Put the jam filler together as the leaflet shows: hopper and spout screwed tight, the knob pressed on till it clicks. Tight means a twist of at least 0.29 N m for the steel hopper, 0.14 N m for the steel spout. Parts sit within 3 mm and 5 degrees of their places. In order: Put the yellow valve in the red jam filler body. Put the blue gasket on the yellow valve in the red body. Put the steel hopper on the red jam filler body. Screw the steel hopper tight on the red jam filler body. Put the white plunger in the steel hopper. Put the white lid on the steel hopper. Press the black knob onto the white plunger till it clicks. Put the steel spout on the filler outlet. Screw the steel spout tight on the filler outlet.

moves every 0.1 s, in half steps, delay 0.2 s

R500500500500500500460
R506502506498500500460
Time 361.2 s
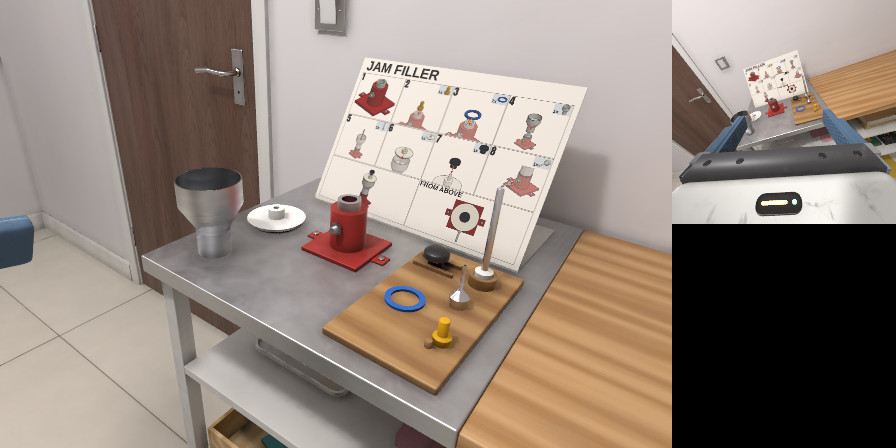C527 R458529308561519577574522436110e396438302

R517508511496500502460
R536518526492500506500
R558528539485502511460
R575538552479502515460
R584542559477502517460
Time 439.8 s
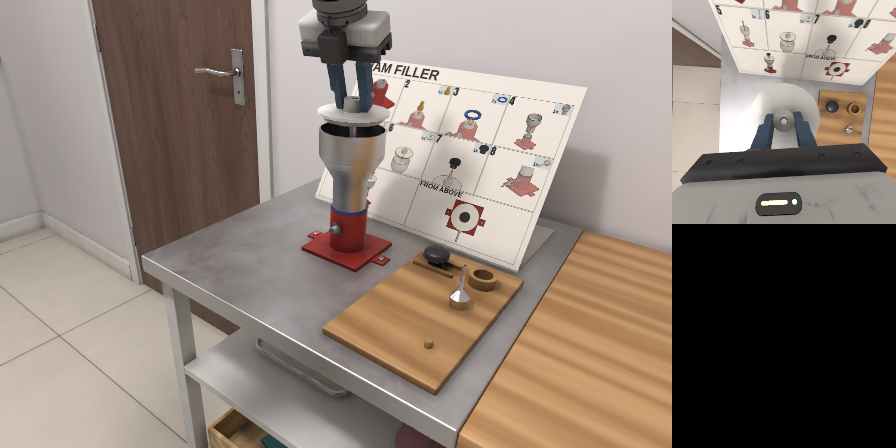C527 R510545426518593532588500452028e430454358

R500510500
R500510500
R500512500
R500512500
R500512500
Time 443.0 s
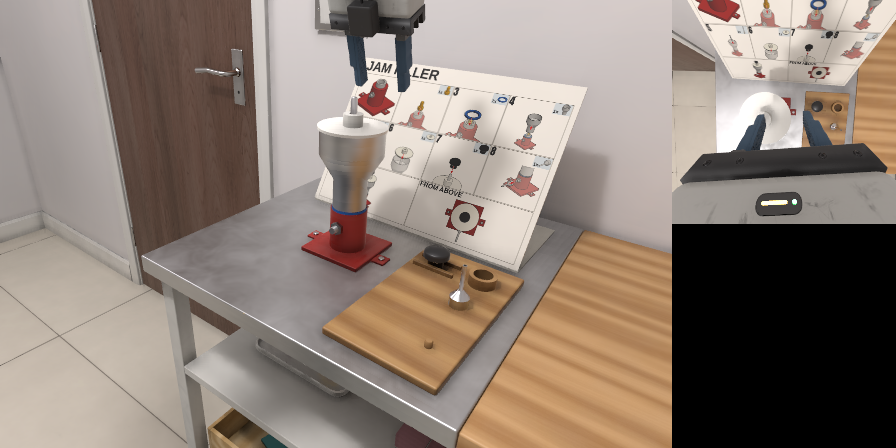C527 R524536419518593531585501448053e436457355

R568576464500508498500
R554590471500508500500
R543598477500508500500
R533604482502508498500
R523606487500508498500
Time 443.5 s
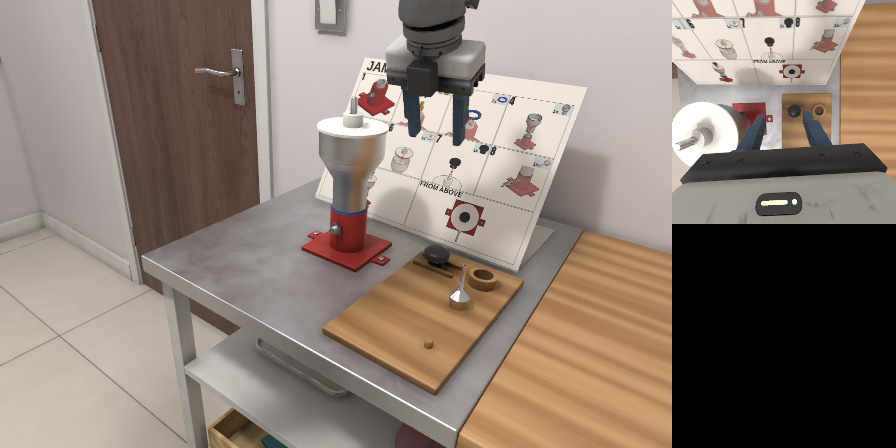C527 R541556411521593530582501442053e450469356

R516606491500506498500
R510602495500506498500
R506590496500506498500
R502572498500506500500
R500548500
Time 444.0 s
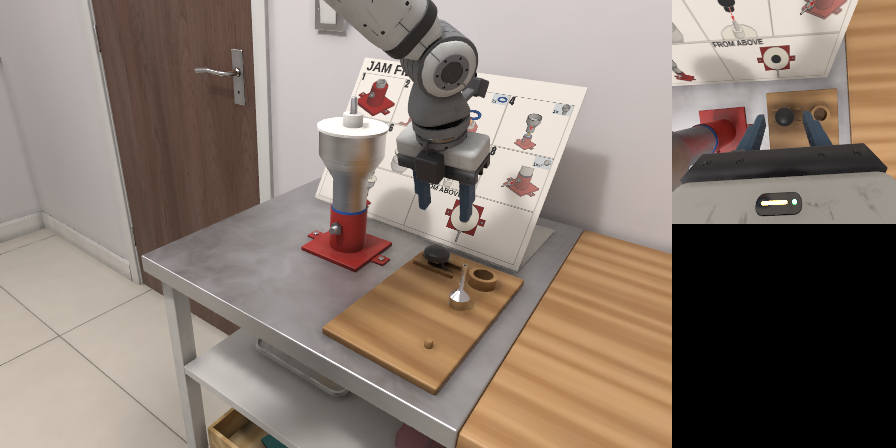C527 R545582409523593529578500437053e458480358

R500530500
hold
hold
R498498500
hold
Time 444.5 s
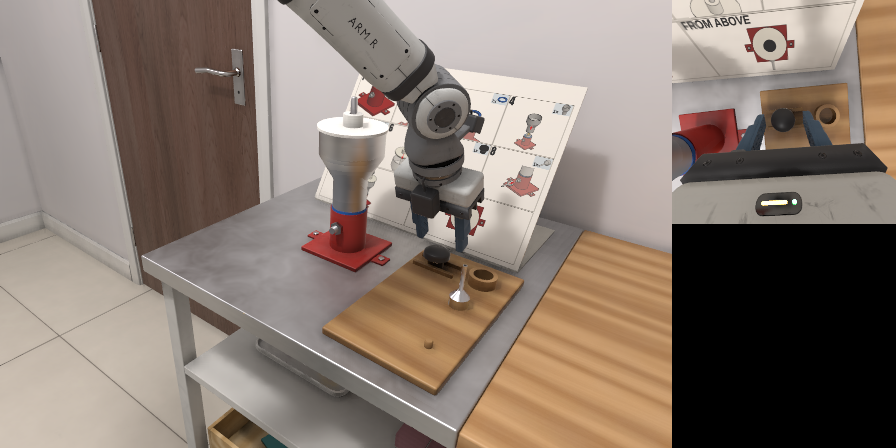C527 R545589409524593529577500436053e460484359

R500500500
R500502500
R498506500
R496514502
R496524502502502498500
R496530502
R498528500500500500500
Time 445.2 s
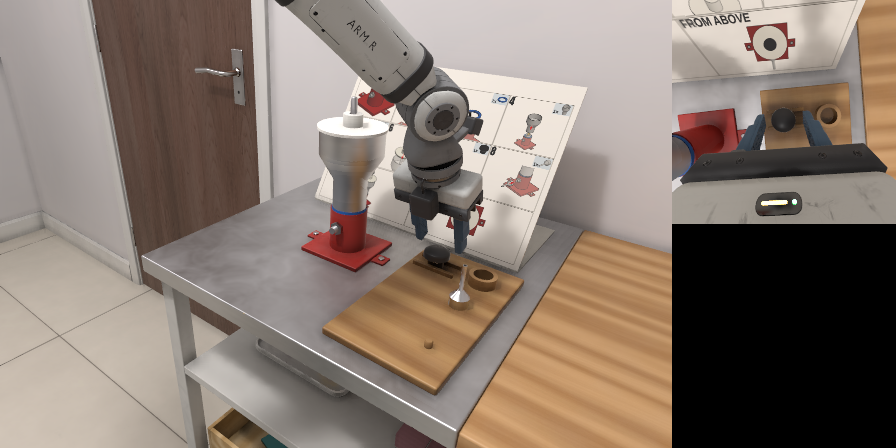C527 R545591409524593529577500436053e461485360

R500522500
R500514500
R500508500
hold
hold
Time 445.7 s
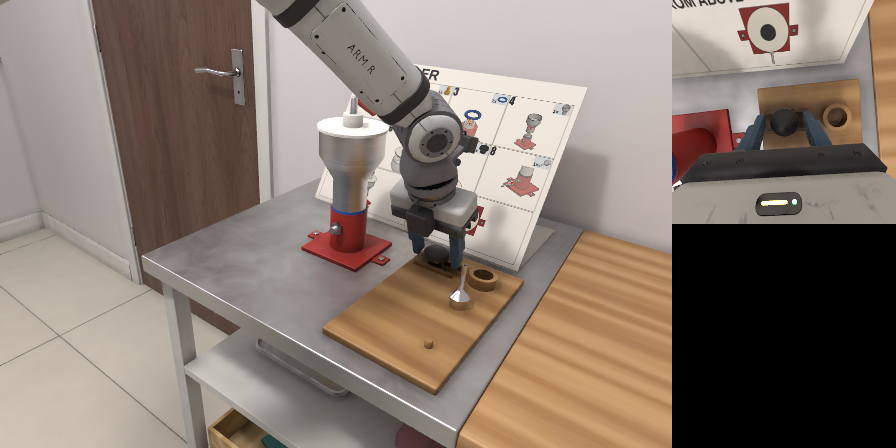C527 R544597409524593529577500436053e462488360

R500498500500500500460
R498498500500500500460
R498498500500500500460
R500500500500500500460
R500500500500500500460
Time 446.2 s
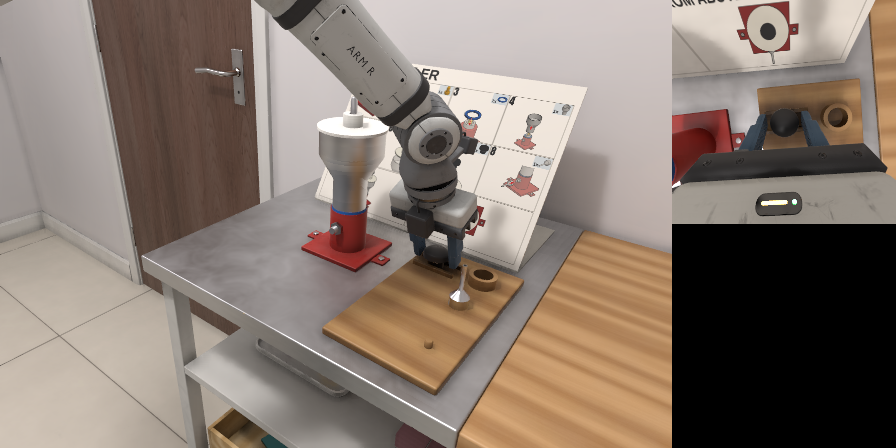C527 R544597409524593529577500436039e462488361

hold
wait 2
R500486500
R500470500
R498440500500498500500
R496416502502494500500
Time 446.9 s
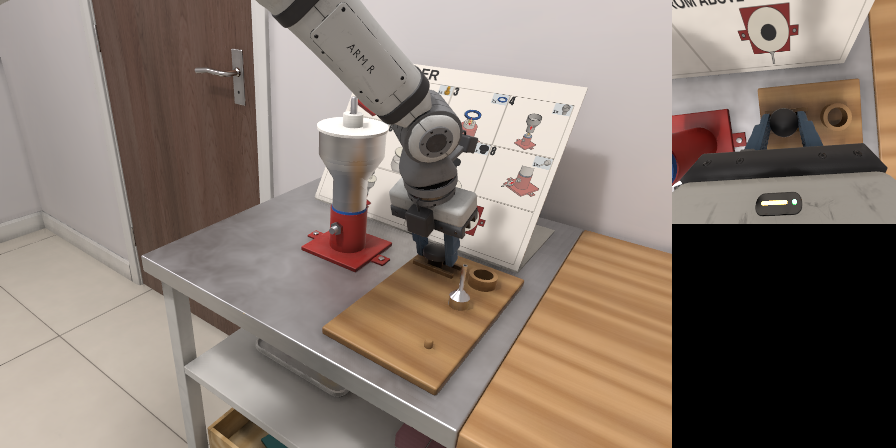C527 R544594409524593529577500436038e461486360

R494394502502492500500
R490386505500492500500
R482384509500494500500
R477388513500494500500
R469390516500492500500
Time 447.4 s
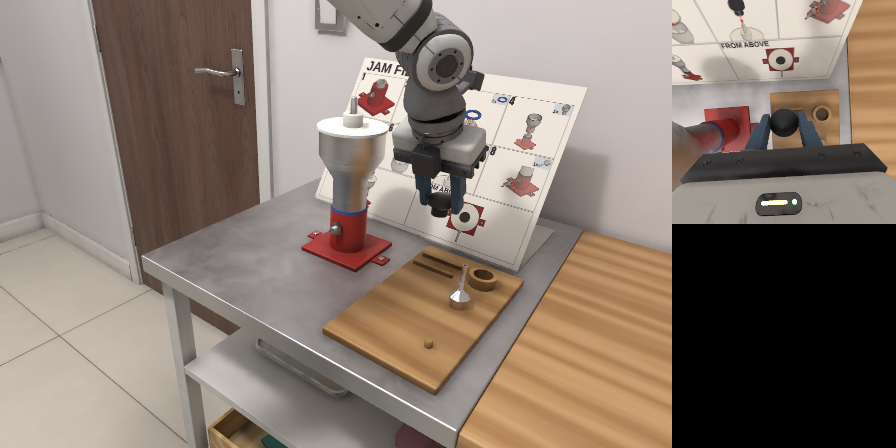C527 R542569410523592531580500440038e453473357

R463392520500492502500
R453396525500492502500
R446402529500492500500
R434414534500492500500
R424424538500492500500
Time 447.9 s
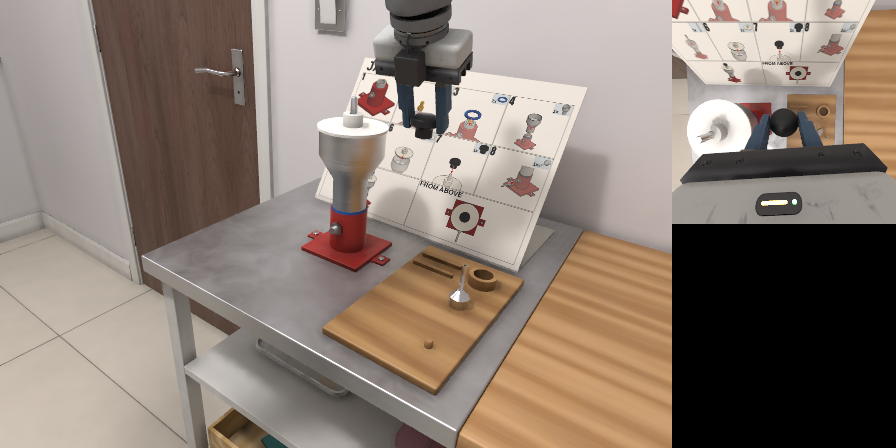C527 R532543415521592532584500446038e441461355

R420446541500492500500
R424466540498494500500
R440492532
R457510523500496502500
R479520511
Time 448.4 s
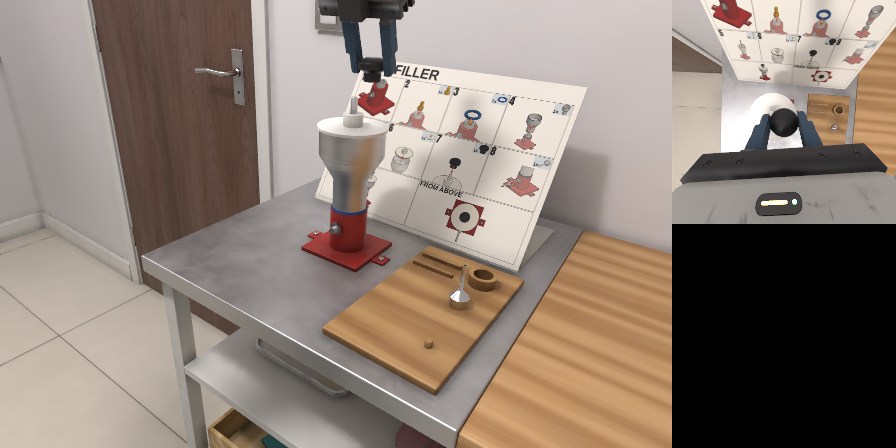C527 R513531425519593533587499450038e428452355

R492520502500498500500
R498514500
R500508500
hold
hold
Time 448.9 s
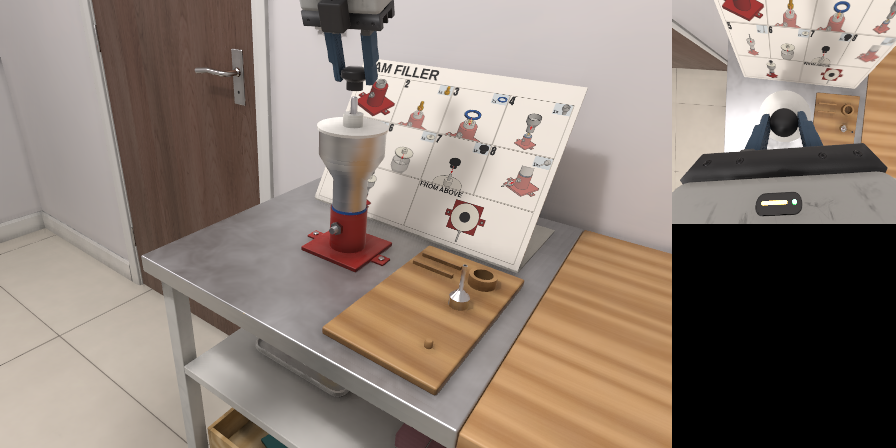C527 R511535426518593533588500452038e427452356

hold
hold
hold
R500498500
hold
R500498498
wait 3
R500500502
R500504502
R498506502
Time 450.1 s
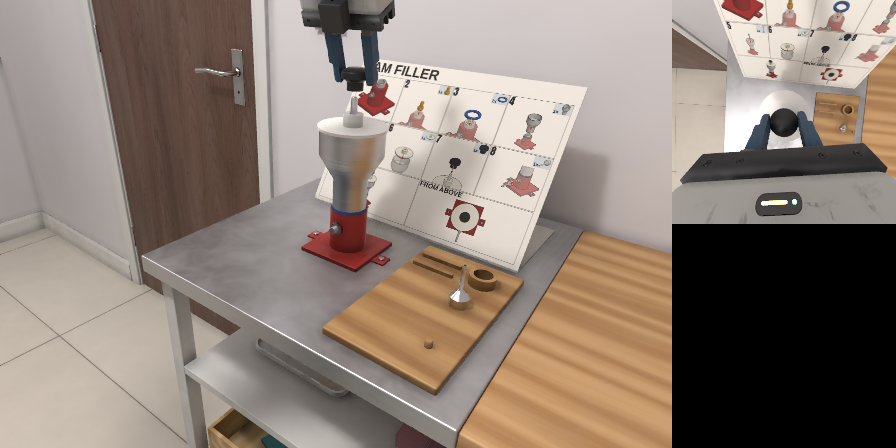C527 R511535426518593533588500452038e428452356

R498508502
R498508502
R500510502
R500512500
R500512500
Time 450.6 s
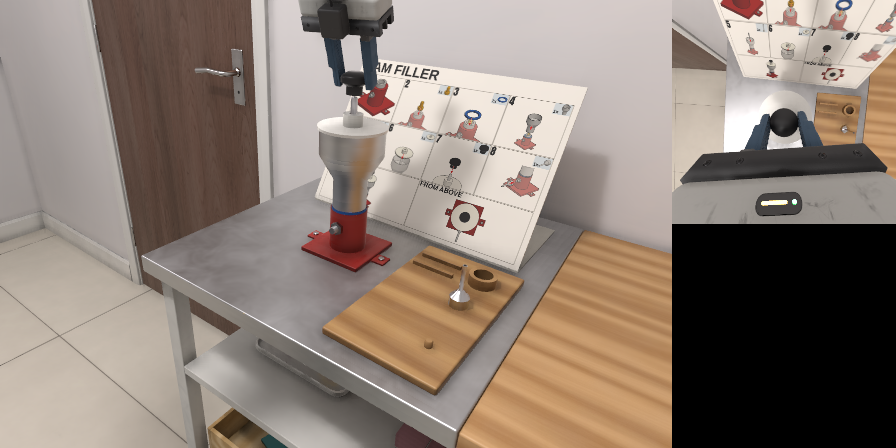C527 R511537427518593533588500452038e428452356

R500512500
R500512500
R500512498
R498512498
R500508500
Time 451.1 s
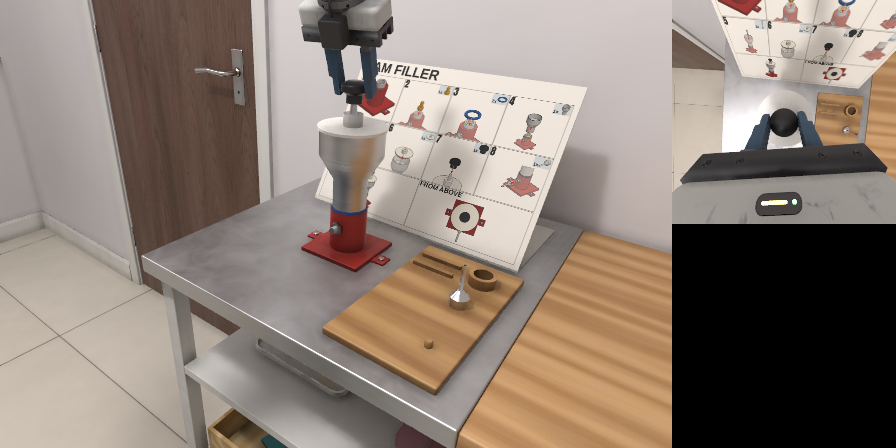C527 R511540427518593533588500452038e429453357

R500508500
hold
hold
R500500500
hold
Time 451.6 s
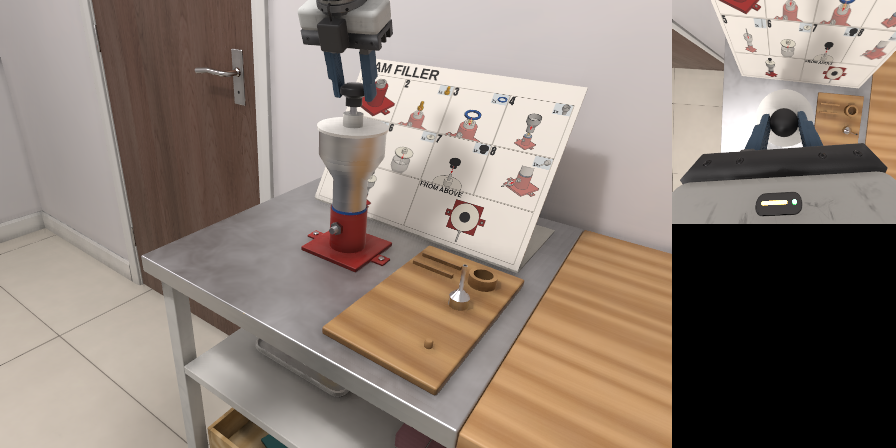C527 R511540426519592533588500452038e429453357

hold
hold
R500500500500500500516
hold
hold
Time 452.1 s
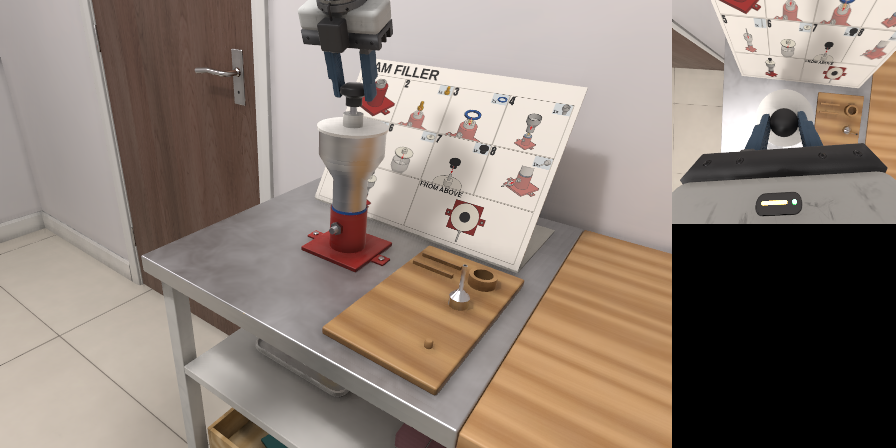C527 R511540426519592533588500452038e429453357

hold
hold
hold
R500488500
R500476500498496500500
R502458496494488496500
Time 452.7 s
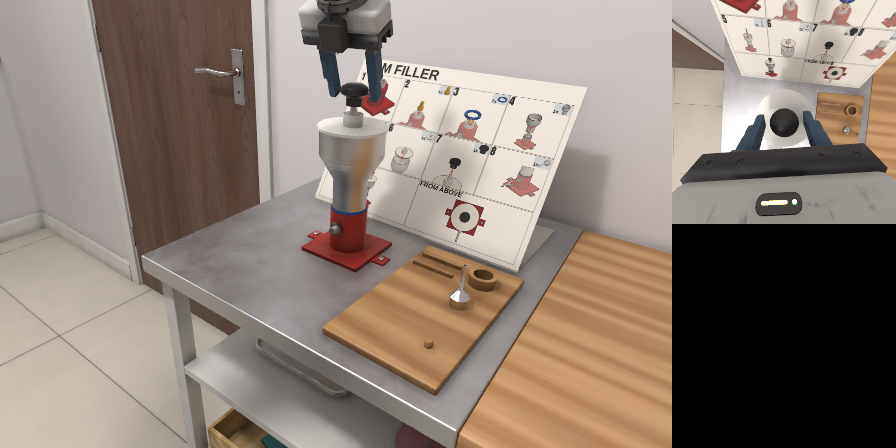C527 R511540426518593533588500452054e429453357

R507448490490480495488
R523454475488474493500
R536474458485472491500
R549498443483468491500
R551514439481466491500
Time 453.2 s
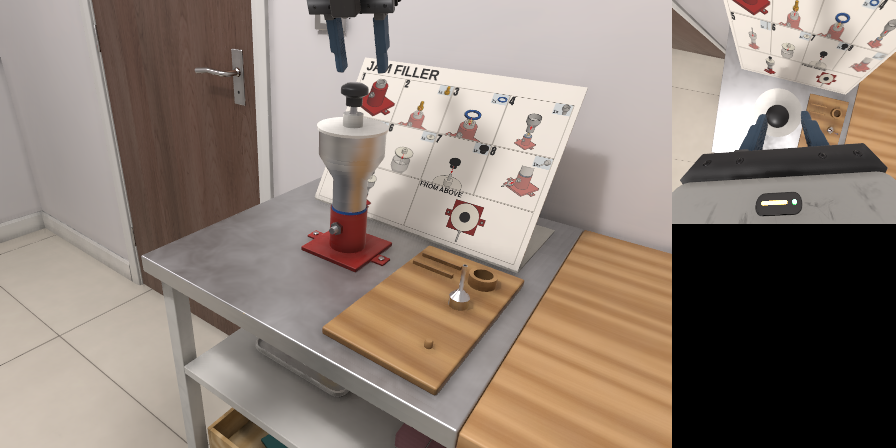C527 R515530422518594528594491468042e429452355

R553528439480464493500
R551534441480464493500
R549540441480464493500
R547544443482464493500
R545550445482464495500
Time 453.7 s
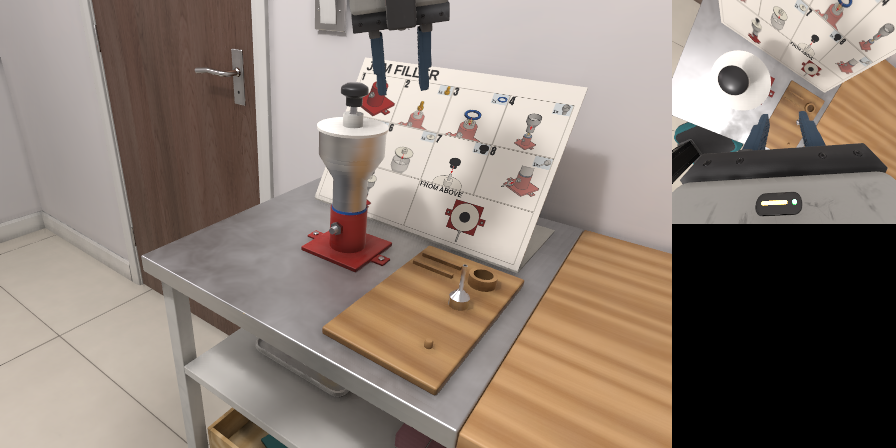C527 R528537407518597517598482500042e438458354

R543554447482464497500
R541556450480464497500
R537558452480464497500
R535562456480462499500
R534566460482462499500
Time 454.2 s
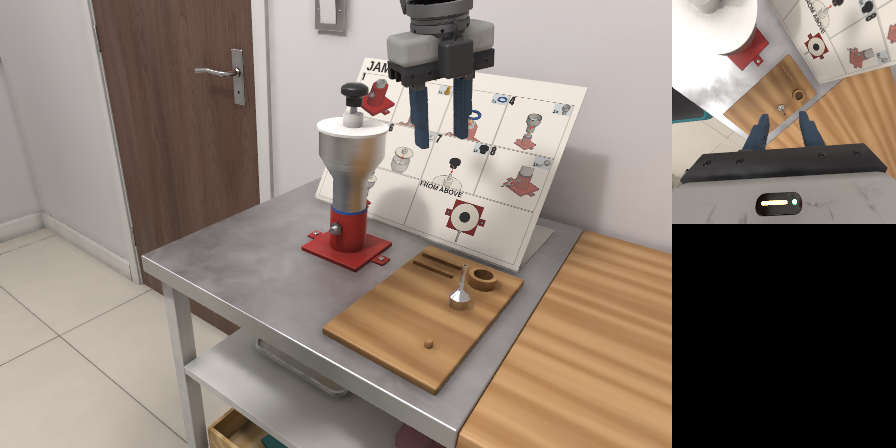C527 R539550394517598507592482534042e448466353

R530572464482464501500
R526572468482464501500
R518576473480464503500
R515576477482464503500
R509570485484468503500
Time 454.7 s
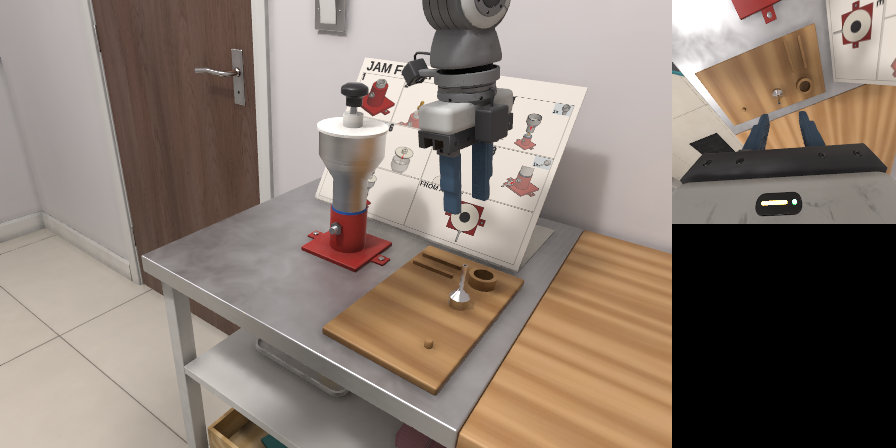C527 R546568385516599496576491564042e457476355

R505558490486474503500
R502542496490482503500
R500528498496490500500
R500514500498496500500
R498504500
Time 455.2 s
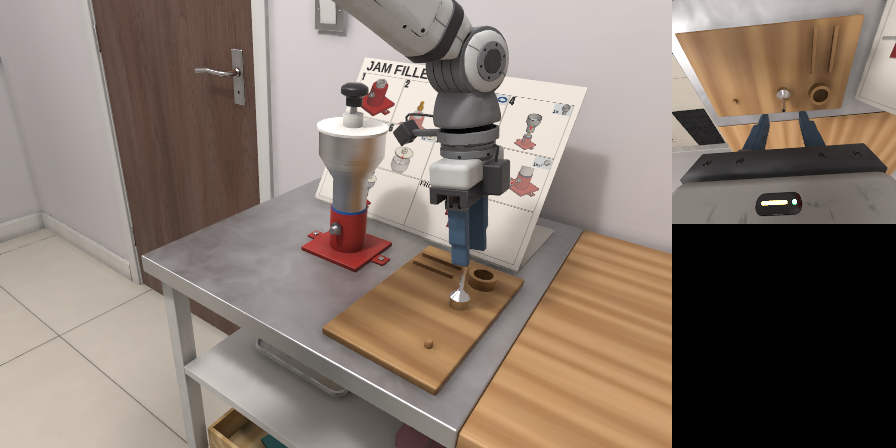C527 R548582383515598489562500579042e461484357

hold
hold
hold
R498506502
R498516502
R498530502
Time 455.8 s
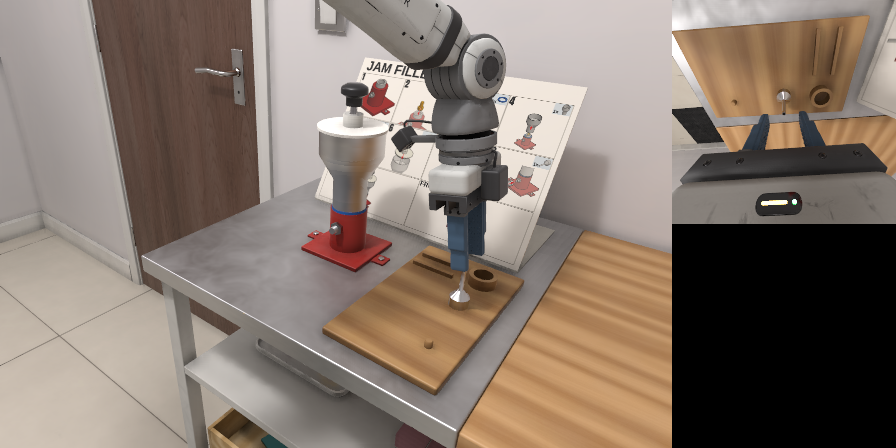C527 R547583383515598488561500579042e462485357

R498542502
R498550502
R498550500
R500544500
R500536500
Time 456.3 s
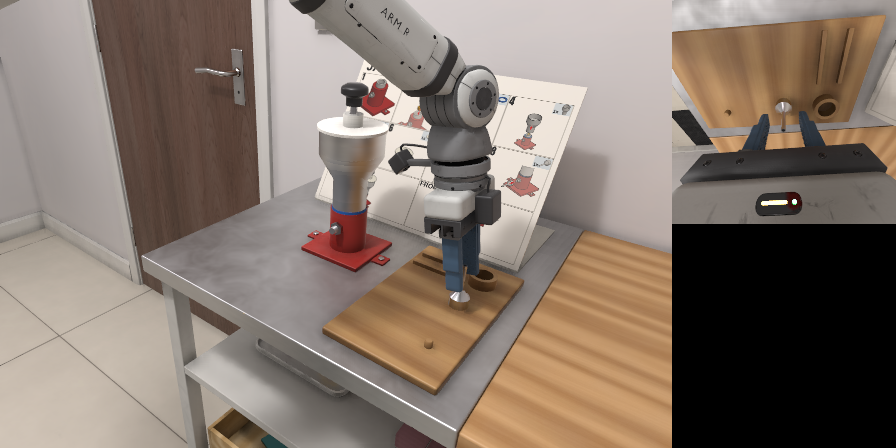C527 R547593383515598488561500579042e464490359

R500524500
R498514500
hold
R500502500
R500500500500500500460
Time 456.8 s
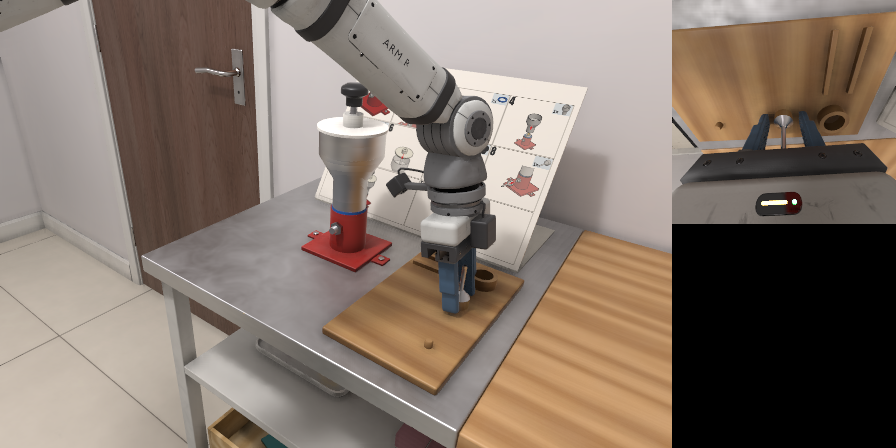C527 R547599383515598488561500579042e465493359

R500500500500500500460
R500498500500500500460
R500498500500500500463
hold
hold
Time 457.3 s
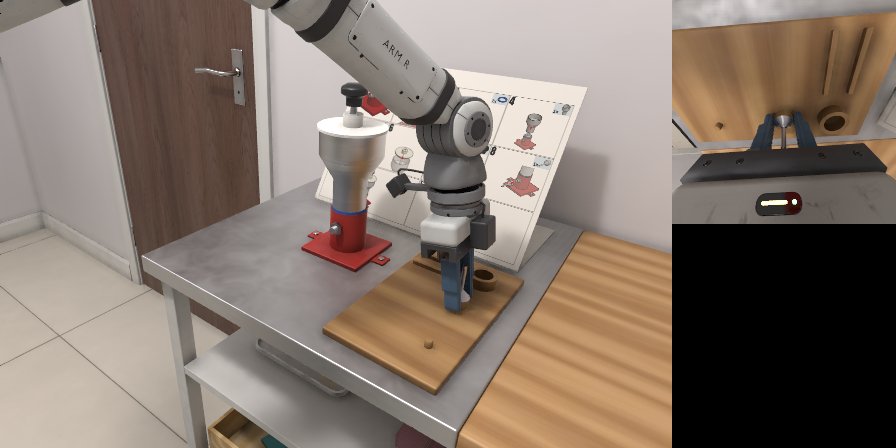C527 R547599383515598488561500579026e465493359

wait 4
R500488500504502500500
R498478500508504500500
R492468502514510501500
R484468507522516503500
R477472511528520504500
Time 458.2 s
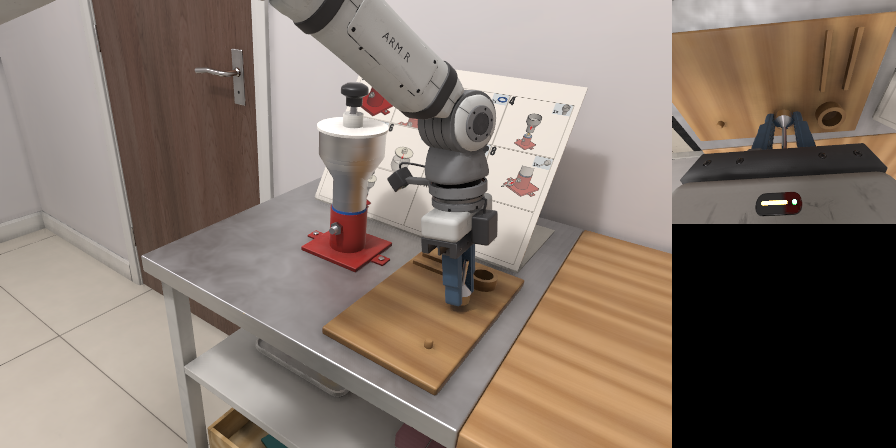C527 R546596384514599493564496577026e464490358

R465480512532522504500
R459486514532524504500
R457490515532524504500
R457494515532522504500
R457496515534522504500
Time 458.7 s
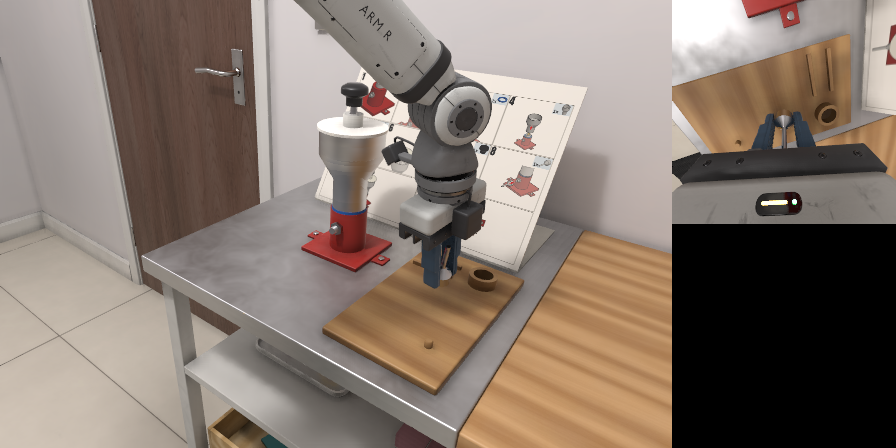C527 R538591387512598516577480560026e460479352

R457496517534524504500
R459496516534524504500
R459498516532522506500
R459498516532522506500
R459500516532524504500
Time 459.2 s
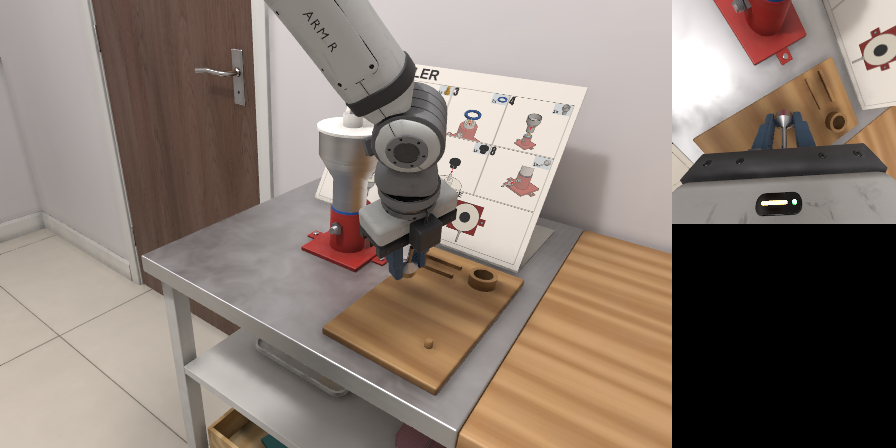C527 R528590391514590541588469536026e456472347

R459498514534524504500
R459498514534524504500
R461498516534522504500
R461500518532522504500
R463498516532524504500
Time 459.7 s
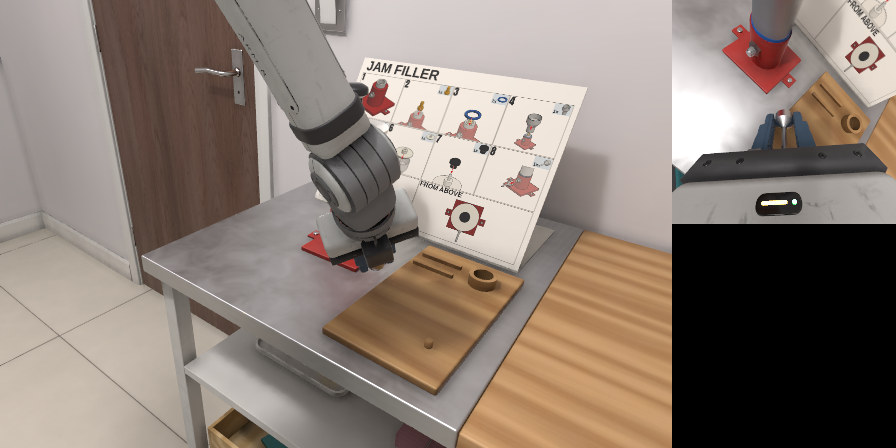C527 R517590394521576562594467508026e454469344

R463498516532524504500
R463498516534524504500
R463500516534524504500
R465502516532524504500
R465502516532522504500
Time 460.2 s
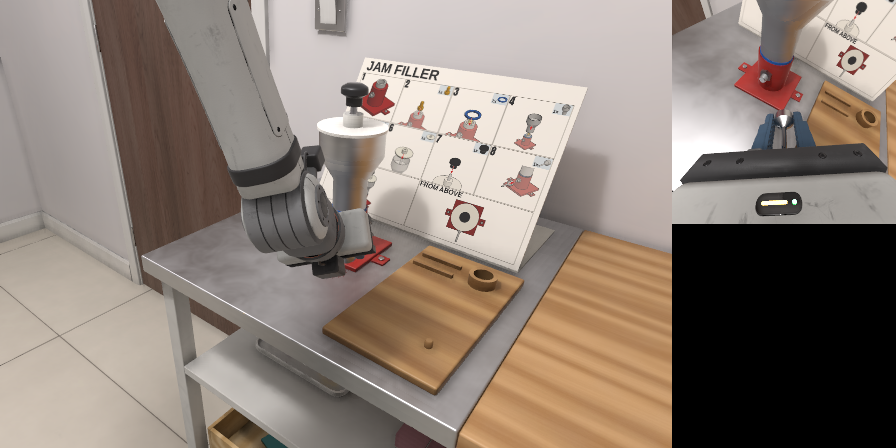C527 R508590398533557575594472480026e456471345

R465500518532522504500
R465502518534524504500
R467500520534524504500
R471502524532522504500
R477502525530522502500
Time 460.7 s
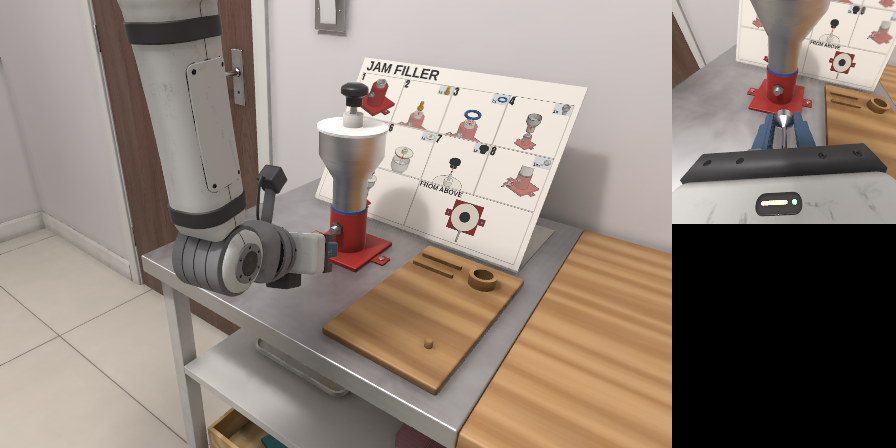C527 R499591403547536581588485455026e459478351

R489500525526520502500
R501500524522516503500
R511498519516510501500
R511498513510506501500
R506498508506504500500
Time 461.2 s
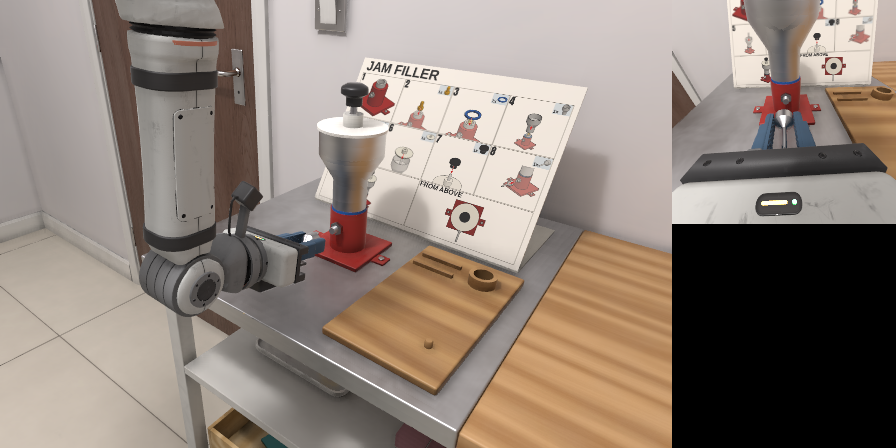C527 R497591409558520579580499441026e461486361

R502498504
hold
hold
R500498500
hold
hold
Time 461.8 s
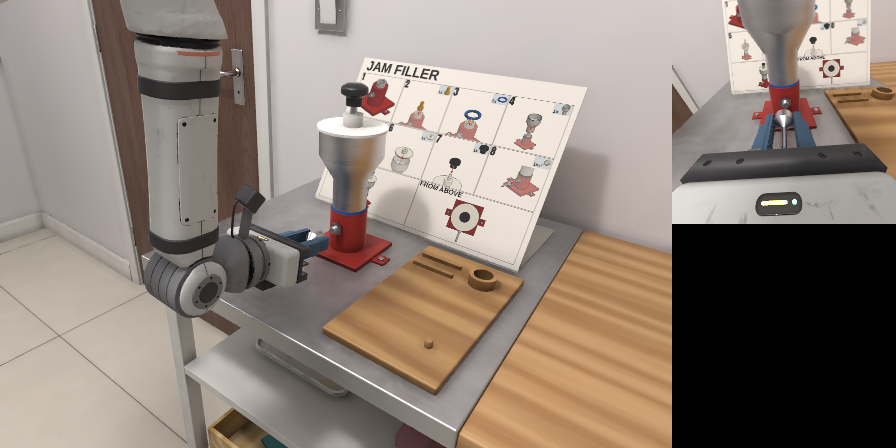C527 R498591410560518578579500439026e461487363

R502500502
R504500504
R506500506
R506500508
R506500508498500500500
R506500508
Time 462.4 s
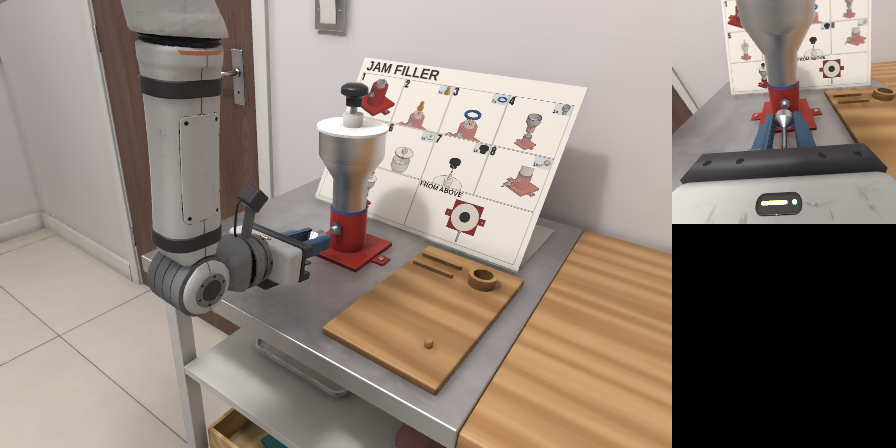C527 R499591411560518578579500439026e461487363

R508498508
R508500508
R506500508
R506500508
R506498508
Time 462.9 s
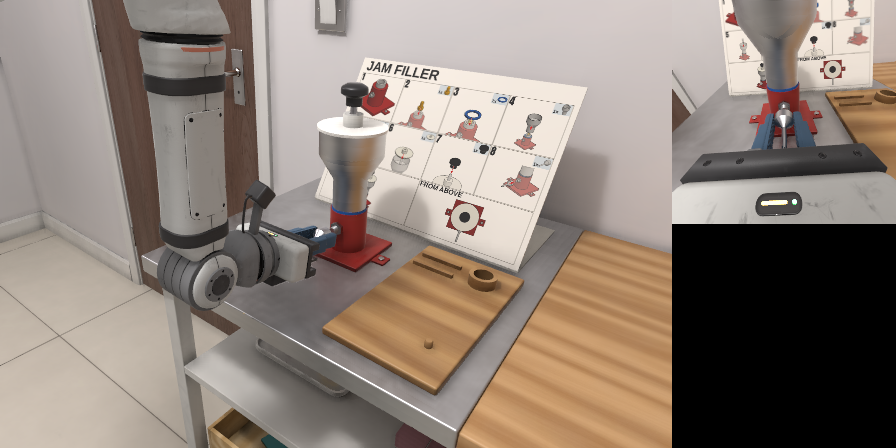C527 R501591413560519578579500439026e460487364

R508500508
R508500508
R506500508
R504500506
R504500506
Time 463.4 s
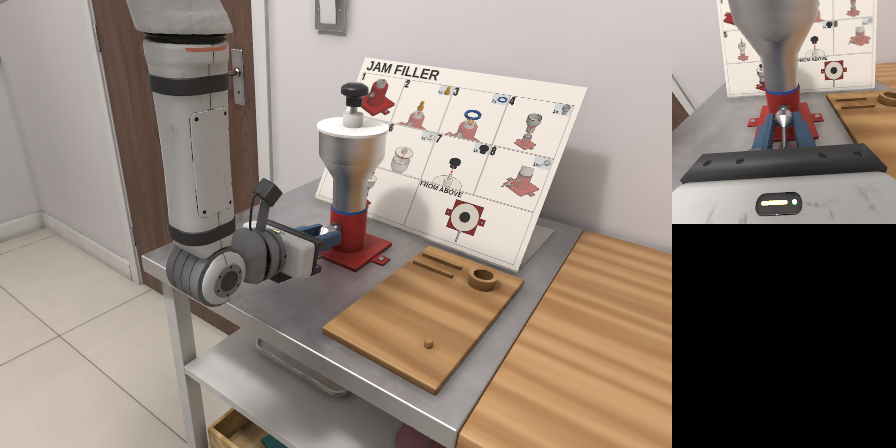C527 R503591415560519578579500439026e460488365

R506500506
R506498508
R504500506
R500500500
hold
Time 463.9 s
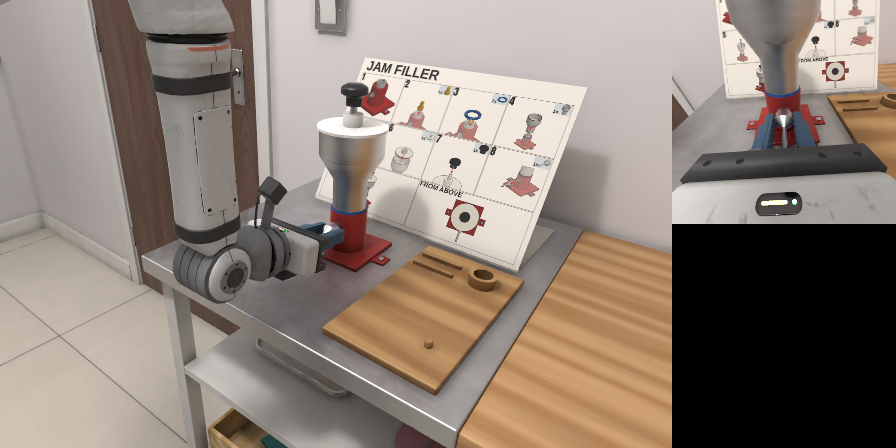C527 R504591416560519578579500439026e460488365

hold
hold
hold
hold
R500500500504500506500
R502500502515500519500
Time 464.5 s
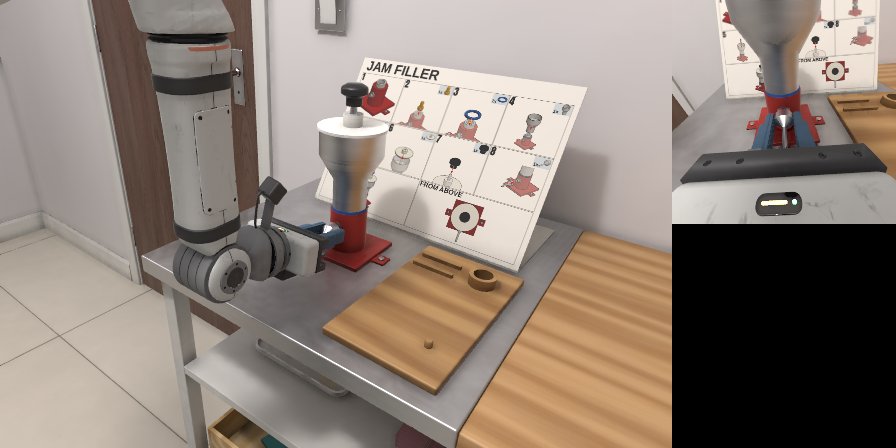C527 R504591416560519578579500439026e460488365

R502500502524500529500
R502500504526500533500
R502500504526502533500
R502500504526502535500
R502500504526500535500
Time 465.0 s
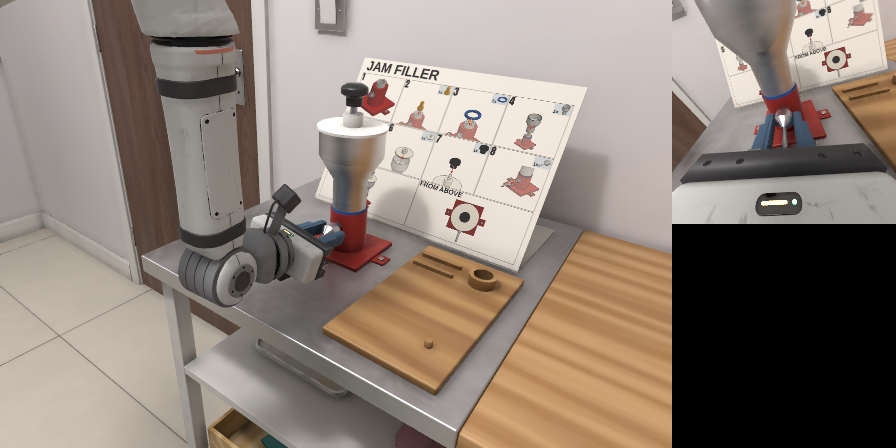C527 R504591416555518581576528442026e461488363

R502500504526500533500
R502498504526500533500
R502498504526502535500
R502498504526502535500
R502498504526500533500
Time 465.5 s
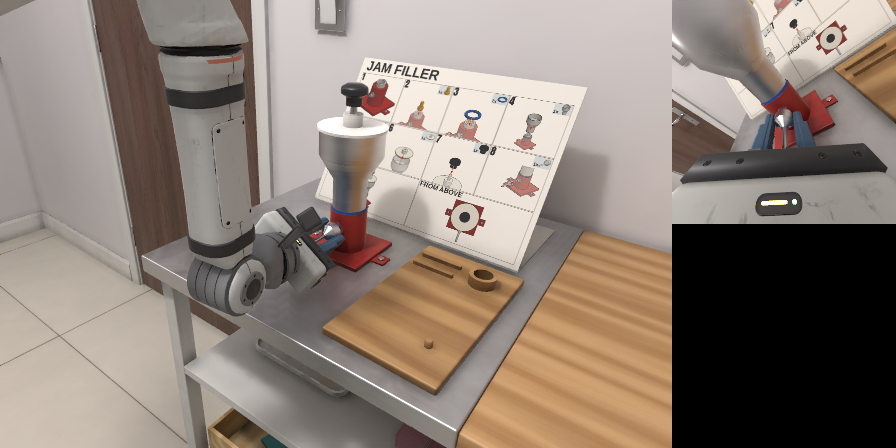C527 R504591416550515585563561452026e463490361

R502498504522500527500
R502498504513500515500
hold
hold
R500500500
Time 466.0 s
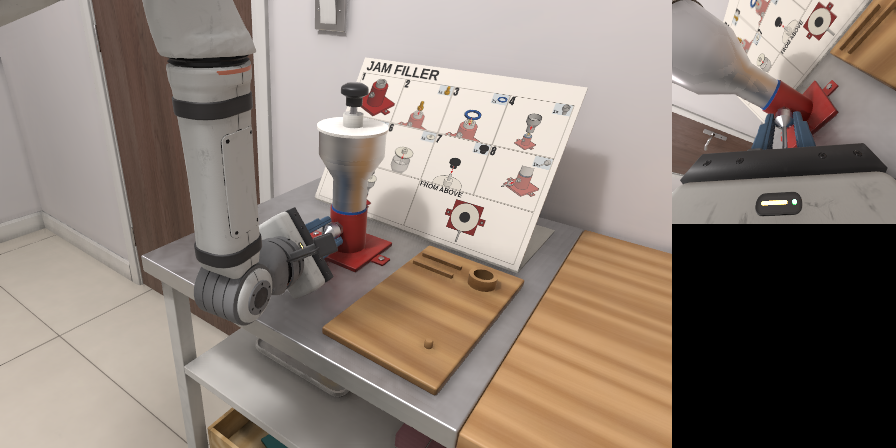C527 R504591416548512587550577462026e464492360

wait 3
R502500502507504514506
R502500502514510527500
R502500502516512535500
R502500502516512537500
R502500502516512537500
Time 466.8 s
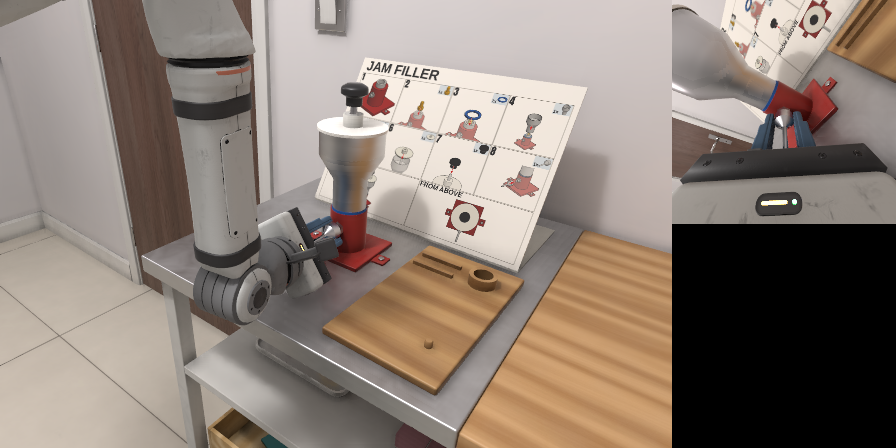C527 R504591416550512586540585465027e464491361

R502500502516514535500
R502500500516514535500
R500500500518512535500
R500500500518512535500
R500500500518514533500
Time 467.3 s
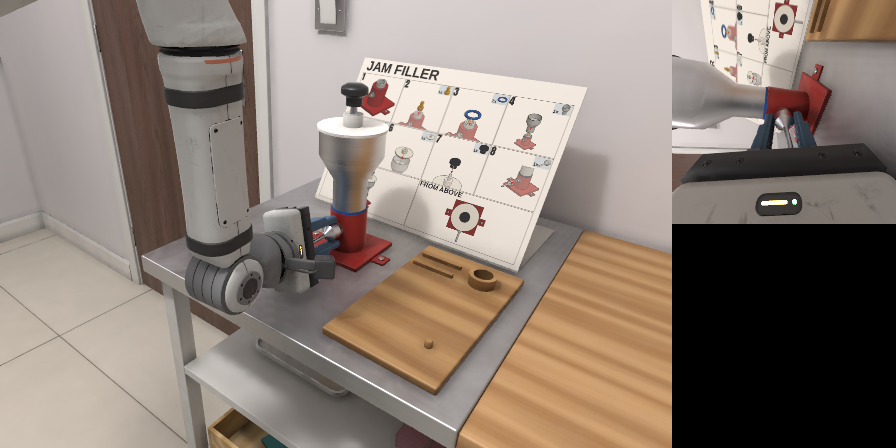C527 R504591416554516583508597476028e462489363

R500500500516514533500
R500500500518514533500
R500500502518512535500
R500500502518512531515
R500500502511508521508
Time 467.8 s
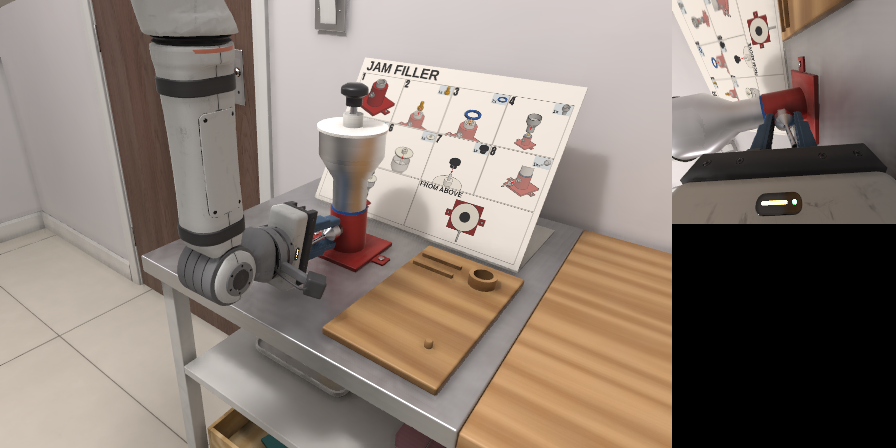C527 R504591416559519579478597493028e460487365

R500500502507504510500
R500498500
hold
hold
hold
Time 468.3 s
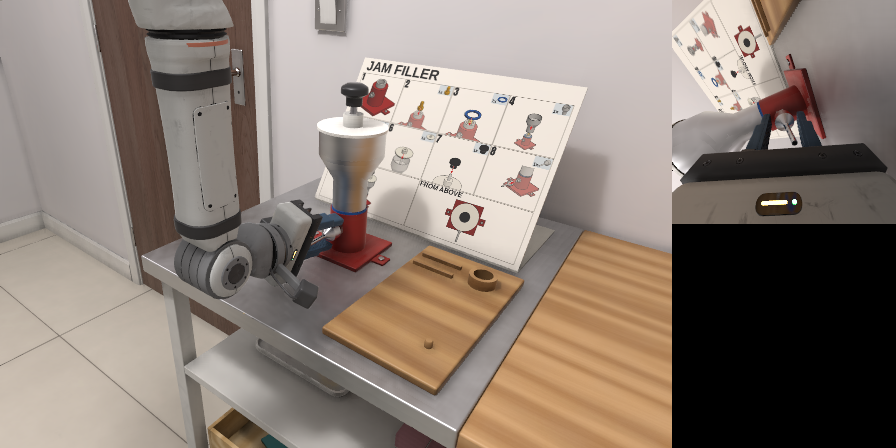C527 R504591417560521578465594502036e459487365

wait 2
R500500500472490466500
R500500500444480431500
R500500500431474410500
R500500500431474410500
R500500500431474410500
